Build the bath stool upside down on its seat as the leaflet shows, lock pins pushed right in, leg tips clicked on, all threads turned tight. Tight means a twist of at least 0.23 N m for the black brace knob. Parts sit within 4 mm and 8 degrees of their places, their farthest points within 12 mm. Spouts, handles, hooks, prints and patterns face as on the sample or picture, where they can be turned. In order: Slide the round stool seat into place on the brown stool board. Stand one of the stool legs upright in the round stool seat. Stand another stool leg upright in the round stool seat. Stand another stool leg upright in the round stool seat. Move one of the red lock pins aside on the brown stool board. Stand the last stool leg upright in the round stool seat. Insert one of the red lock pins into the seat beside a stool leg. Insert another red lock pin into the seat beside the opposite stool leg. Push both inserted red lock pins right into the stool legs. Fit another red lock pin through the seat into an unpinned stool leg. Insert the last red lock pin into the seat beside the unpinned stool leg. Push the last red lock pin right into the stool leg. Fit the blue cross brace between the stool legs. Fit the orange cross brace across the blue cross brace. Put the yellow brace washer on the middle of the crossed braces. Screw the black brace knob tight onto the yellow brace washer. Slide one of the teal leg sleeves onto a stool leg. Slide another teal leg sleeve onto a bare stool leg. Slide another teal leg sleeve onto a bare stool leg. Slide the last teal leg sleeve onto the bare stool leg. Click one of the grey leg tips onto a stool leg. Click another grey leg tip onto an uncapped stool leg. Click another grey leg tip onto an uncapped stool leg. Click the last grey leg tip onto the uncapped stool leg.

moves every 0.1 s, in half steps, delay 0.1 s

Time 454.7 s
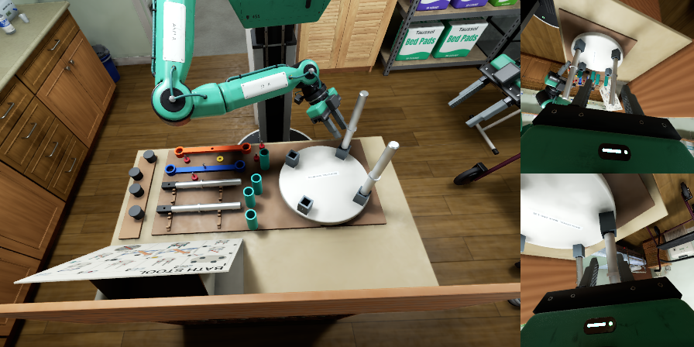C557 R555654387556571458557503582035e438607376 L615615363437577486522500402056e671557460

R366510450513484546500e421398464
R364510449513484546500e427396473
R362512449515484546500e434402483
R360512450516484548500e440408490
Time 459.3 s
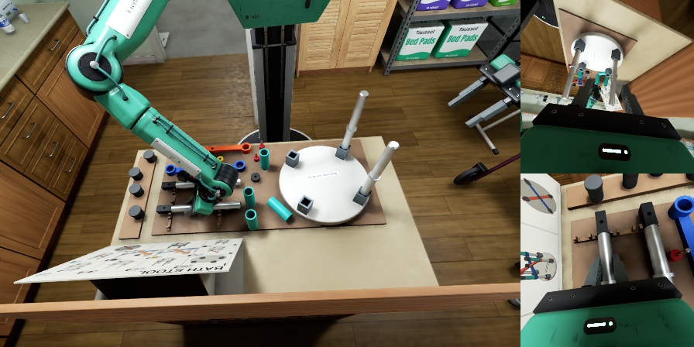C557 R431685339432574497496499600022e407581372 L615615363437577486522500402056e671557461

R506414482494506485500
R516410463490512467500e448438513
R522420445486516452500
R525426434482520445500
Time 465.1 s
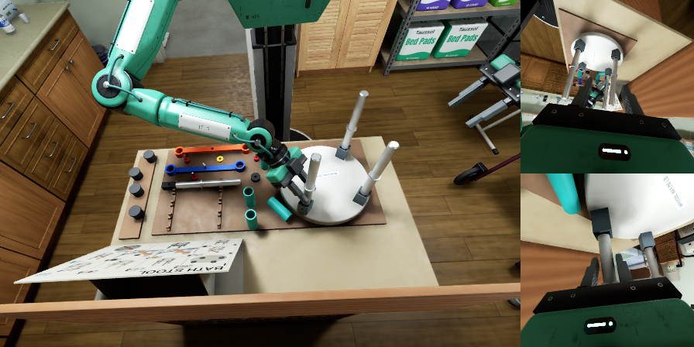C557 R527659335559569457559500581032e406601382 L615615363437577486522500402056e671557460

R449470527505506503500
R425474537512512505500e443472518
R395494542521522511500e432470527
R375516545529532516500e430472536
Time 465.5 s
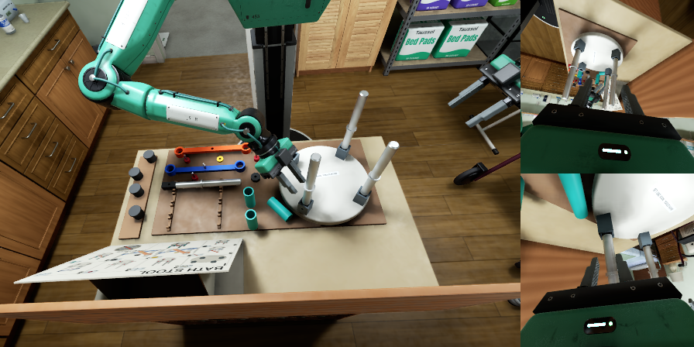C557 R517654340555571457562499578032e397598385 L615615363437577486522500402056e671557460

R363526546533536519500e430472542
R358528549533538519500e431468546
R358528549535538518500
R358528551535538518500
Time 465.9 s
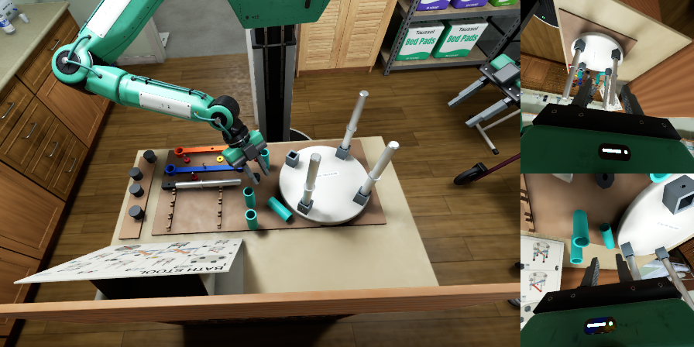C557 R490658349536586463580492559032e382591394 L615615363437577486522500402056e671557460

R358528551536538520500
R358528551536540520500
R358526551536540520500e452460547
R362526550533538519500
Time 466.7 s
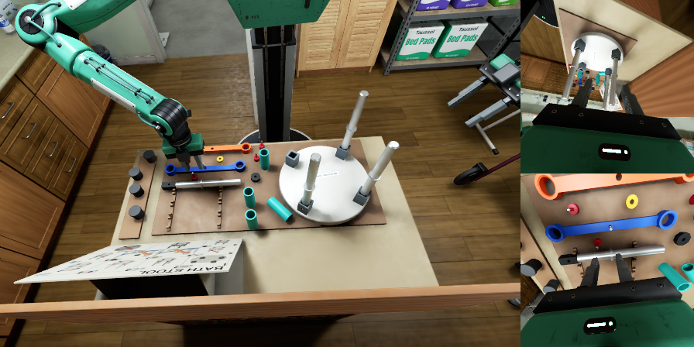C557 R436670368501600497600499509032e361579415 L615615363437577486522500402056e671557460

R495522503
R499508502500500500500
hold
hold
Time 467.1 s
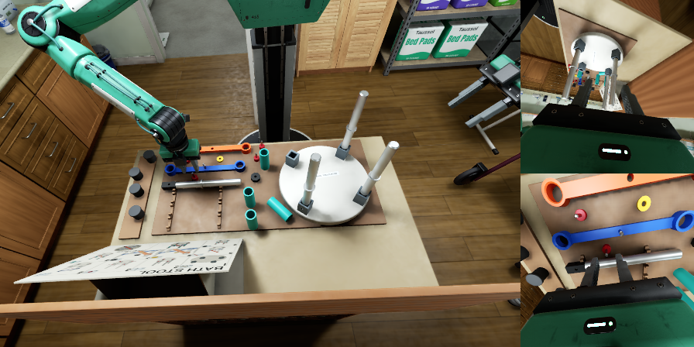C557 R433675369500600500600500506032e362580416 L615615363437577486522500402056e671557460

hold
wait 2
R499508502
R497520503
R497530503
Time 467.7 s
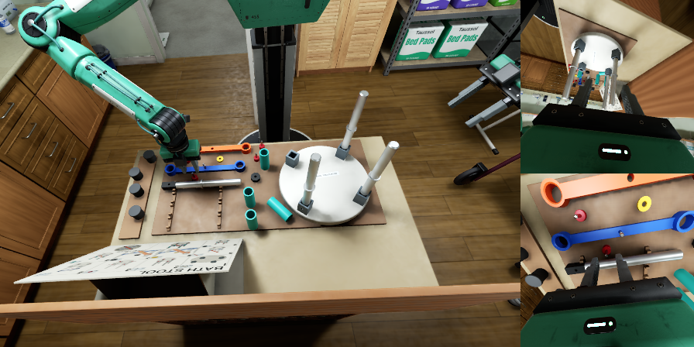C557 R433676370500600500600500506032e362580415 L615615363437577486522500402056e671557460

R497536503500502500500
R499534502
R499526502
R500512502
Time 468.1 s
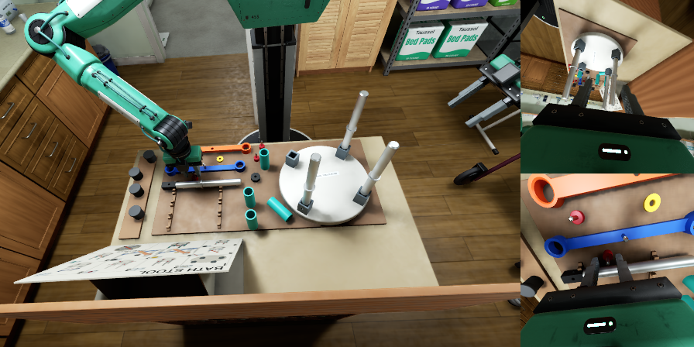C557 R432684370500600500600500505032e363584415 L615615363437577486522500402056e671557460

hold
hold
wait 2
R498498500500500500468
hold
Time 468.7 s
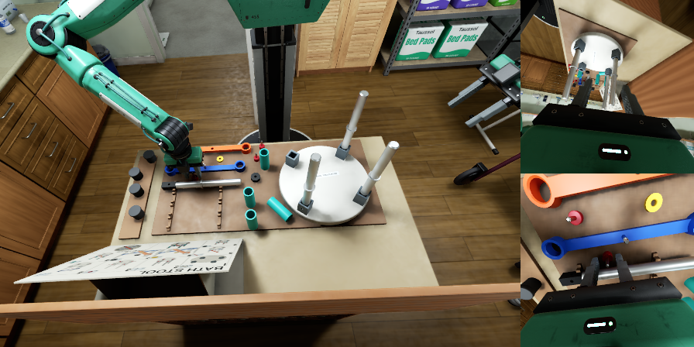C557 R432685370500600500600500505032e364584415 L615615363437577486522500402056e671557460

hold
hold
R500498502
R500486502
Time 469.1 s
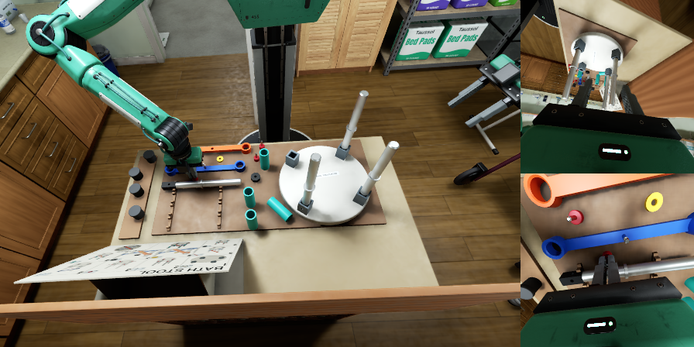C557 R432685370500600500600500505004e364584415 L615615363437577486522500402056e671557460

R500468498e497482495
R502442481
R505426460
R507438435
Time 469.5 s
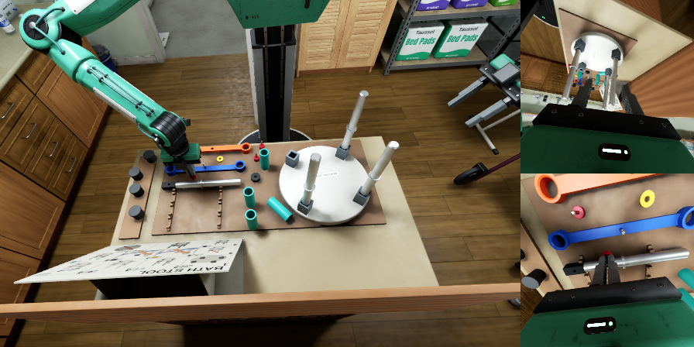C557 R432676367500600500600500505004e363581414 L615615363437577486522500402056e671557460

R508464416
R509506409
R509540418
R505550443
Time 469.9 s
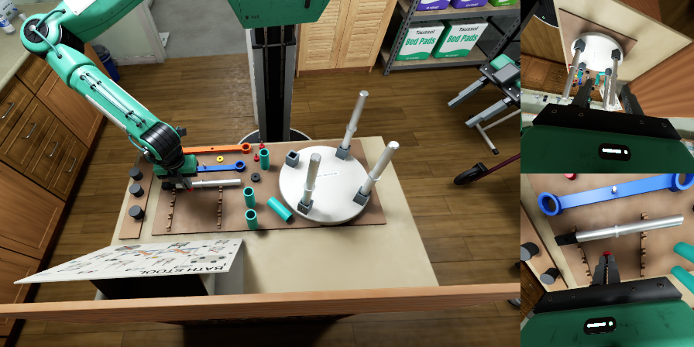C557 R434672349500600501600500505004e367581407 L615615363437577486522500402056e671557460

R503542468
R501534485e519512483
R499528496
R498522499
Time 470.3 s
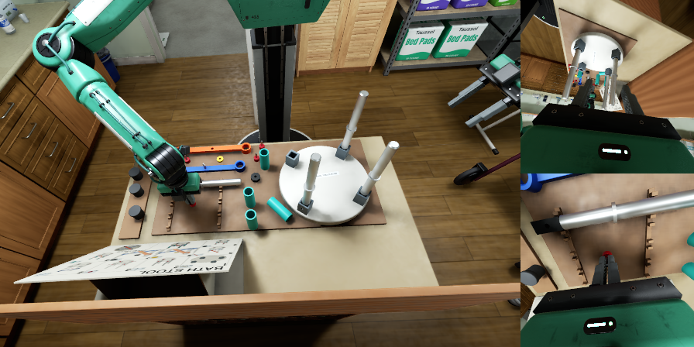C557 R435681343500600501600500505004e373586401 L615615363437577486522500402056e671557460

R498520500
hold
R500504502
hold
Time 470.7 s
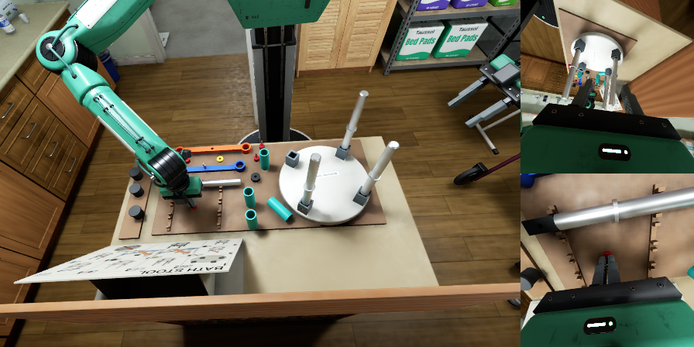C557 R435685342499600500600501505004e374588400 L615615363437577486522500402056e671557460

hold
R499498502500500500531
hold
hold
hold
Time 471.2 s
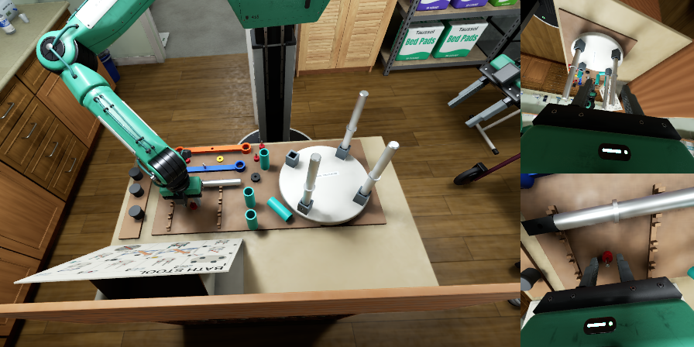C557 R435685342499600501600501505035e374588400 L615615363437577486522500402056e671557460

R500494502
R500480502
R499464502500498500500
R498450507503490503500
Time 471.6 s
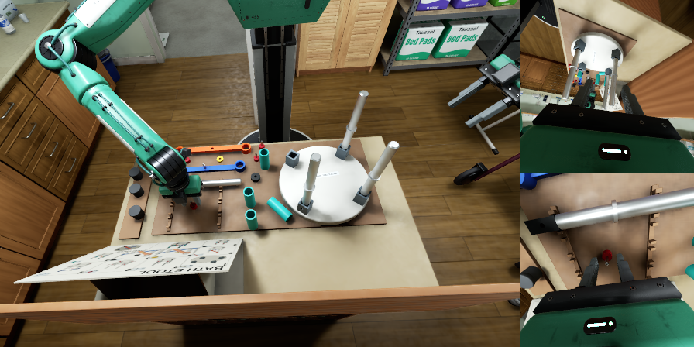C557 R435682342499600500600501505035e374587401 L615615363437577486522500402056e671557460

R497444511506482509500
R497460519512468514500
R494482526517452519500
R493496531520444522500
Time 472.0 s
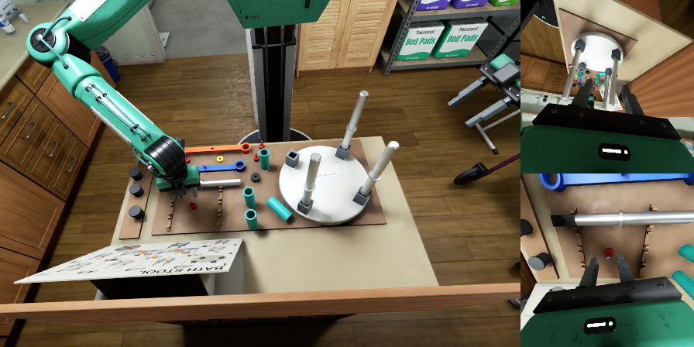C557 R435673345492599506597507523035e373583400 L615615363437577486522500402056e671557460

R493496529520444524500e528492464
R493496529522444523500
R492494527522442523500
R491494529520442524500
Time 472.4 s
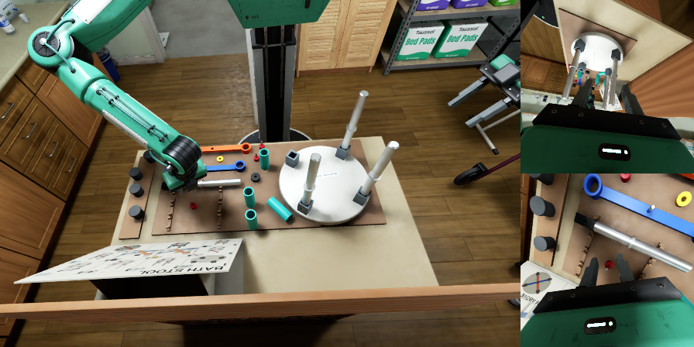C557 R433672351471595513577515562035e378582393 L615615363437577486522500402056e671557460

R492492527520442524500
R492494525520444524500
R494494524520444524500
R492494525522444521500e527494475
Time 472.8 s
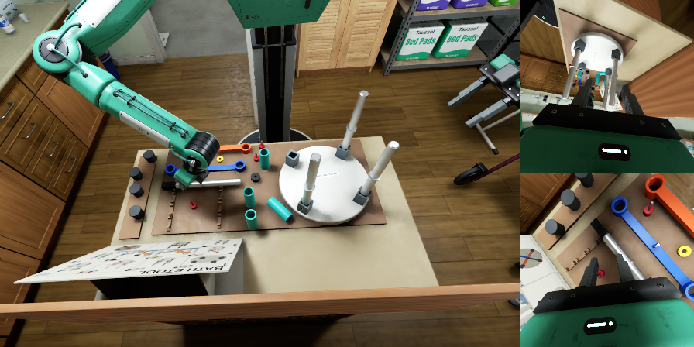C557 R432671356450586510542514590035e383582388 L615615363437577486522500402056e671557460

R493494522522444521500e527492475
R495500520517450520500e526500479
R496512517514460517500e524504482
R497524511509476510500
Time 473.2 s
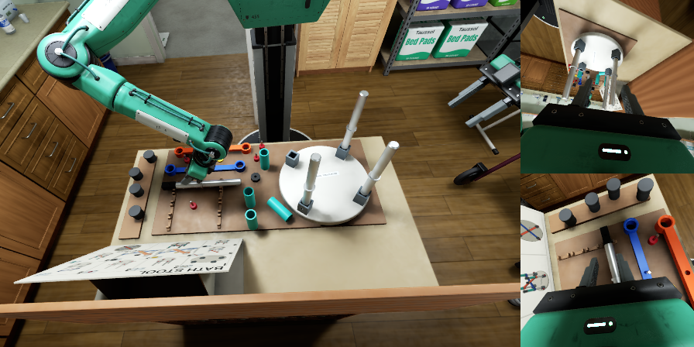C557 R431671360435576500503503600035e388581384 L615615363437577486522500402056e671557460

R497530505503490503500
R497522503
R499510502500500500500
R499502502500500500500
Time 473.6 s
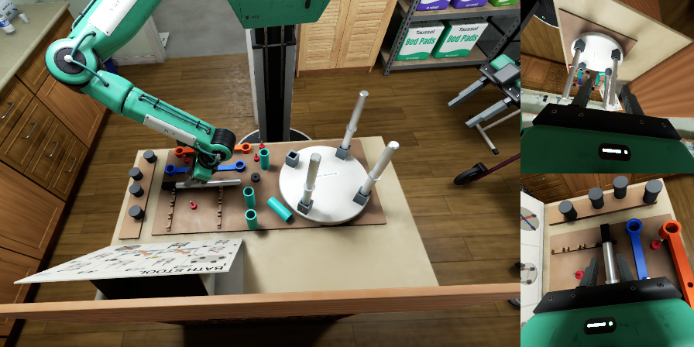C557 R430676361433574497496501600035e391583382 L615615363437577486522500402056e671557460

hold
hold
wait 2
R499508502
R499520502
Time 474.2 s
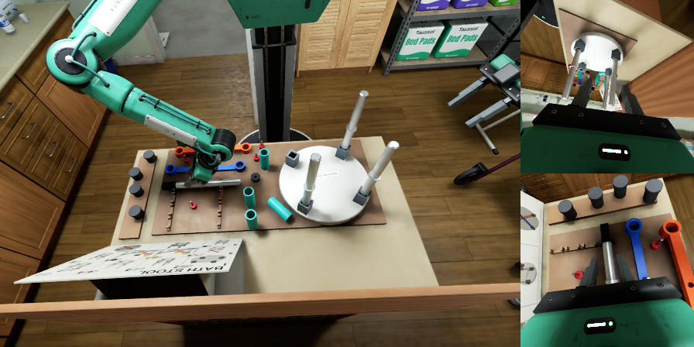C557 R430676361433574497496500600035e391583382 L615615363437577486522500402056e671557460

R499534502
R498542500
R499538502500500500500
R500528502
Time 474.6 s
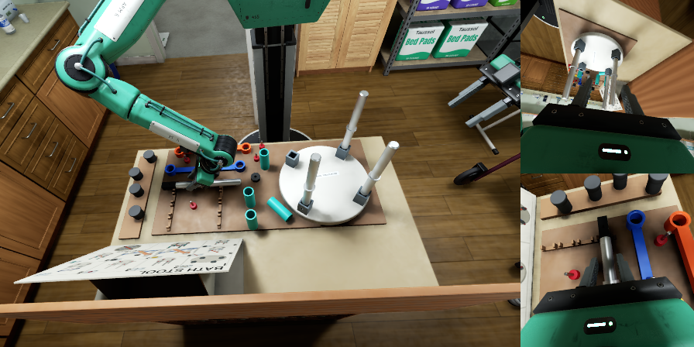C557 R430684361433574497496500600035e394587382 L615615363437577486522500402056e671557460

R499514502
R499504502500500500500
hold
hold
R498498500500500500465
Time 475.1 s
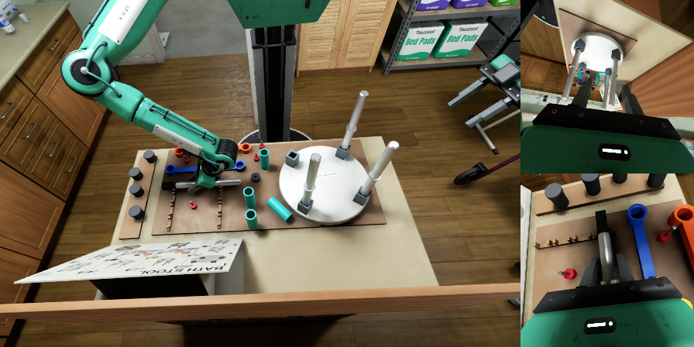C557 R430686361433574497496500600035e395589382 L615615363437577486522500402056e671557460

hold
hold
hold
R499496502
R499486502
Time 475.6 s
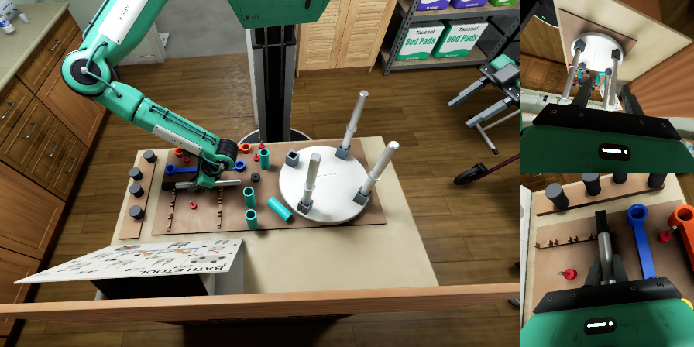C557 R430686361433574497496500600022e395589382 L615615363437577486522500402056e671557460

R500470502
R507444502503498495500
R520422505505494488500e477454497
R552420510512488474500
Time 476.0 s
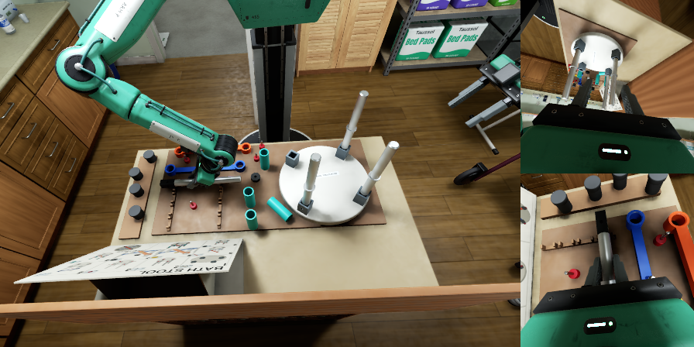C557 R431680361433575497495499600022e393586382 L615615363437577486522500402056e671557460

R580430517522482462500
R598438521525476453500
R602440522525476451500
R605440524527476450500
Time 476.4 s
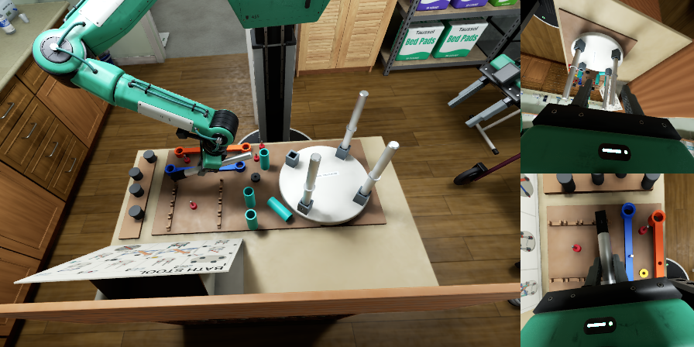C557 R446665364454589501481489598022e388578383 L615615363437577486522500402056e671557460

R605440524527476450500e499480494
R603440524526476448500
R605438524526476448500
R605438526526474448500
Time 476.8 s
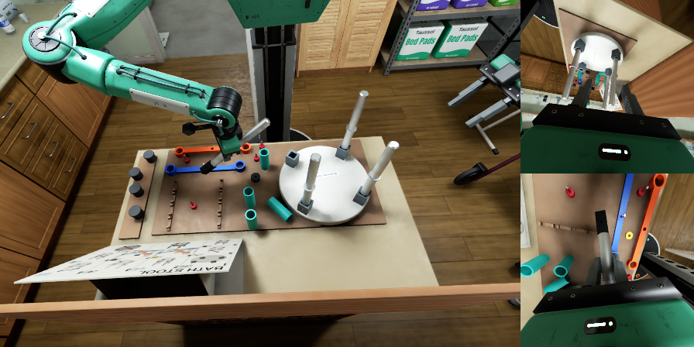C557 R468653369487598514459482589022e388574382 L615615363437577486522500402056e671557460

R605438526526476448500
R606446528526476448500
R610458527527476450500
R614472528527476450500e551546481
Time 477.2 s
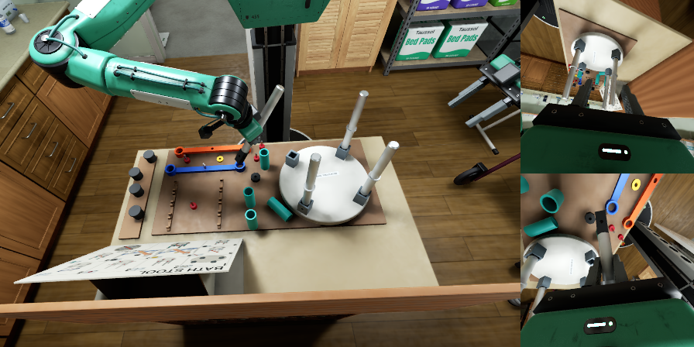C557 R490640374518593533438485577022e391577380 L615615363437577486522500402056e671557460

R612484528525476451500e560556483
R597500526522480455500e558562492
R577514520518484465500
R544524512509492479500
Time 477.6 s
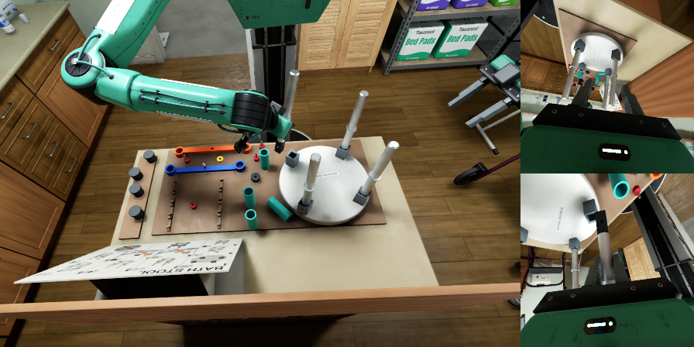C557 R513637379539575554422496562022e402588377 L615615363437577486522500402056e671557460

R516528506504498491500
R500518502
R499508502
hold
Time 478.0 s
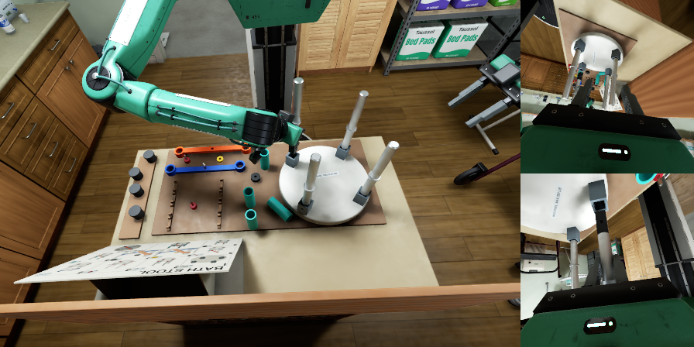C557 R520642381544568559419501559022e407595378 L615615363437577486522500402056e671557460

hold
hold
hold
hold
R499506502
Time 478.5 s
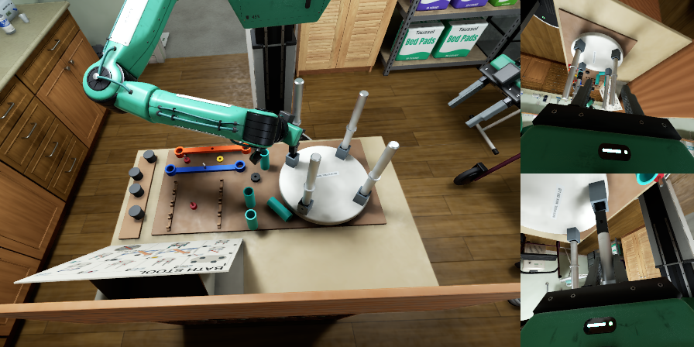C557 R520642381544568559419500559022e407595378 L615615363437577486522500402056e671557460

R499516502500498502500
R499524502
R499524502
R499526502
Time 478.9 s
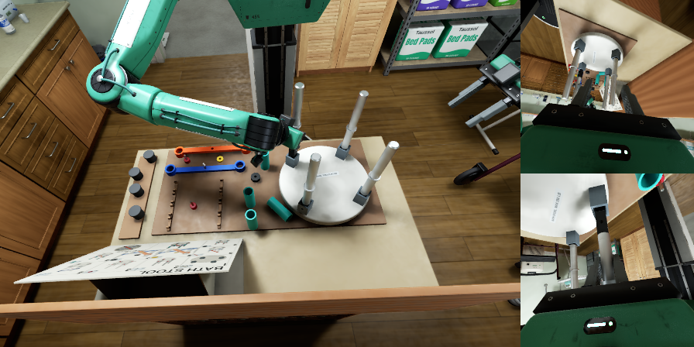C557 R520646381542568559419500558022e408596378 L615615363437577486522500402056e671557460

R499528502
R497532503e507510502
R499540502e507512502
R498544500
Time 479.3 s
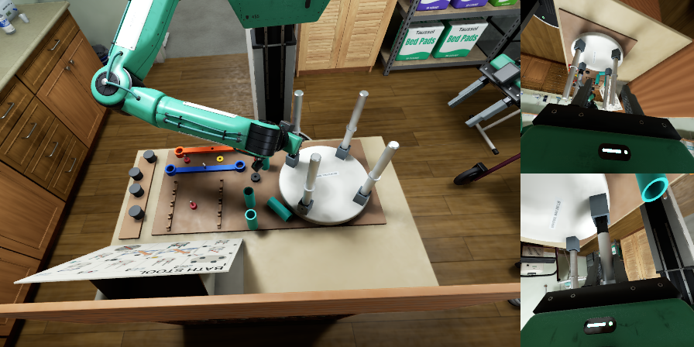C557 R520652381543568559419500558022e409598379 L615615363437577486522500402056e671557460

R498544500
R499542502
R499540502
R499536502
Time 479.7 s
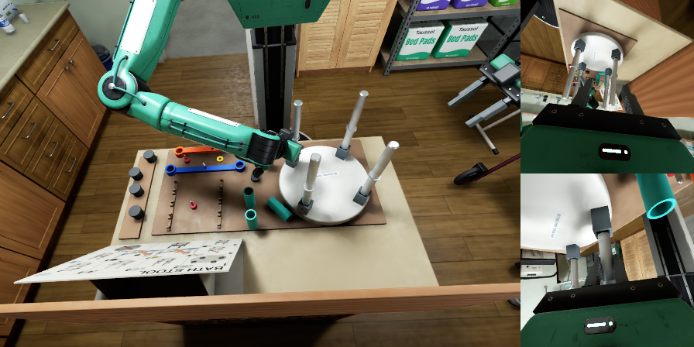C557 R520659381543568560419499558022e411602380 L615614364437577485522500402056e671557460

R499538502
R499534502
R499528502
R499516502
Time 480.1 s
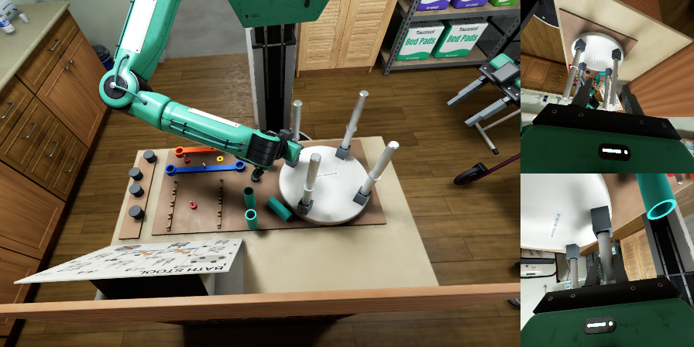C557 R520659381543567561419499558022e411602380 L615615364437577485522500402056e671557460

R499506502
R499504502
hold
hold
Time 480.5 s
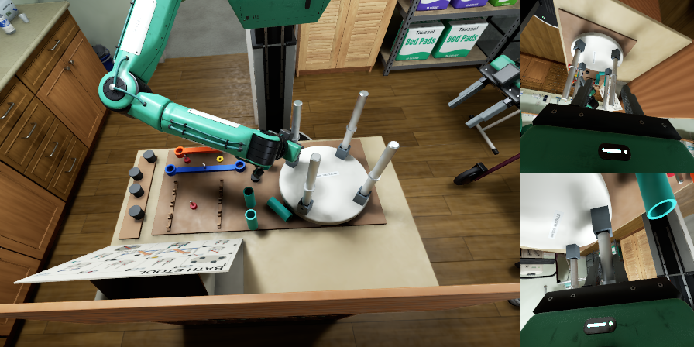C557 R520659381543567560419499558022e411602380 L615615363437577486522500403056e671557460

hold
R499504502496500501510 L499498502500500500478
hold
hold
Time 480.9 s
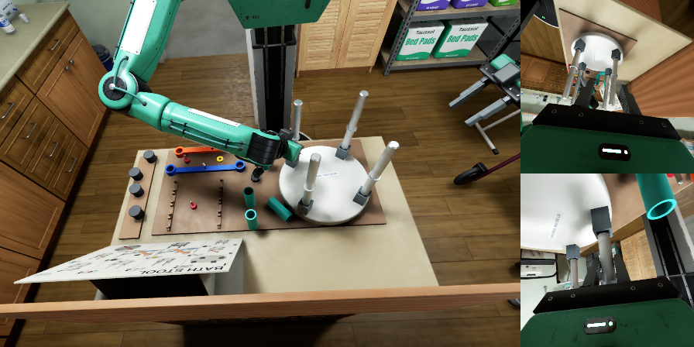C557 R520659381542568560419500558032e411602380 L615615363437577486522500403039e671557460

hold
R496496499 L495496503
R489486490 L482492502
R479474480e488478493 L465488500500502500500
